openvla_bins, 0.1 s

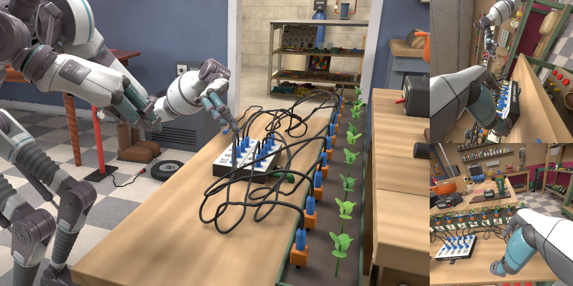R -147 -44 694, 39 52 76, 81 20 -56, 50, tips 21 9 154, 21 106 155, 9 55 93. L 38 -53 1067, 47 81 -35, 42 14 90, 47, tips 21 -11 152, 21 -103 151, 9 -54 93. Base. Camera 409, 0 -93 -37

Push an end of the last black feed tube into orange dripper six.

128 128 128 128 128 128 107 128 128 128 128 128 128 128 128 128 127 127 133 125 115 135 110 128 128 128 128 127 128 128 128 128 128 128 128
